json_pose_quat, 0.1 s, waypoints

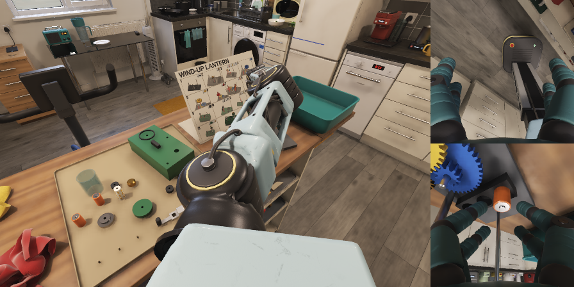R -99 -785 73, -43 2 -90, -5 -100 0, 35, tips 19 -25 131, 19 25 131, -19 24 131, -19 -25 131. L 328 226 282, 0 0 -100, 0 -100 0, 112, tips 19 66 131, 19 -66 131, -19 -66 131, -19 66 131. Base. Head -83 41. Camera 61 -86 564, 9 -75 -66, -99 -12 0
{"right": {"position": [-0.099, -0.785, 0.073], "rotation": [0.005, -0.975, 0.022, 0.222], "gripper": 0.035, "thumb": [0.019, -0.025, 0.131], "index": [0.019, 0.025, 0.131], "middle": [-0.019, 0.024, 0.131], "ring": [-0.019, -0.025, 0.131]}, "left": {"position": [0.328, 0.226, 0.282], "rotation": [0.000, -1.000, 0.000, 0.000], "gripper": 0.112, "thumb": [0.019, 0.066, 0.131], "index": [0.019, -0.066, 0.131], "middle": [-0.019, -0.066, 0.131], "ring": [-0.019, 0.066, 0.131]}, "base": [0.000, 0.000, 0.000], "head": [-1.449, 0.718]}

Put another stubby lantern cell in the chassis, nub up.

{"right": {"position": [-0.026, -0.760, 0.116], "rotation": [-0.007, -0.979, -0.031, 0.200], "thumb": [0.019, -0.026, 0.131], "index": [0.019, 0.026, 0.131], "middle": [-0.019, 0.025, 0.131], "ring": [-0.019, -0.026, 0.131]}, "base": [0.000, 0.000, 0.001], "head": [-1.446, 0.720]}
